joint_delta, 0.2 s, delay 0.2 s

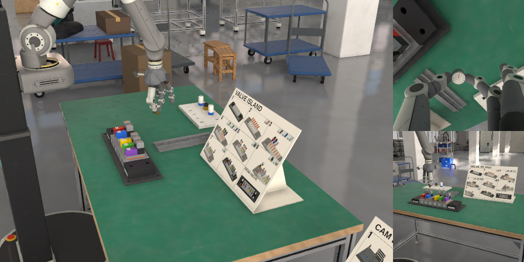R joints 21 33 3 122 -11 29 -64, 487 -140 120, 1 0 -100, 75 66 1, 27, tips 0 -26 175, 30 100 175, 0 24 177, -30 95 176. Torso joints 866. Base. Camera -183 -1741 809, 43 80 -42, 88 -47 0

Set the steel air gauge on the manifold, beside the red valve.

R540437500662515393503485t500518494i500500500m500473490r500500500 B500500500
